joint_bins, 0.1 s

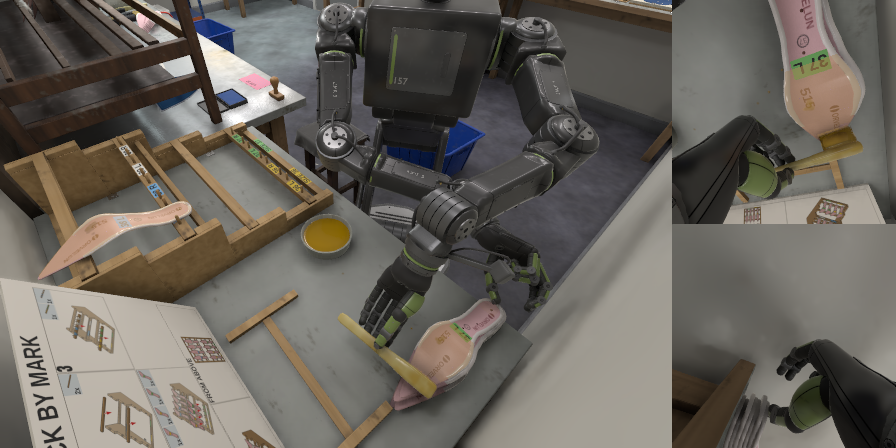R joints 62 -8 -92 72 -20 -44 13, 560 239 847, 96 1 -27, 2 100 10, 40, tips 14 19 125, 23 74 125, 6 75 125, -10 40 66, -21 39 60. L joints 80 11 -78 56 -110 62 29, 706 22 873, 85 -34 -39, 42 1 91, 4, tips 12 -37 123, 21 -53 126, 5 -58 125, -13 -61 121, -28 -65 110. Torso joints 334. Base. Camera 925 11 1387, -64 -18 -75, -26 97 -1

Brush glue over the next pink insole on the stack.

128 128 128 128 128 128 128 110 128 128 128 128 128 128 128 128 128 128 128 128 128 128 128 128 127 127 127 127 128 128 0 128 128 128 128 128 128 128 128 128 128 128 128 128 128 128 128 128 128 128
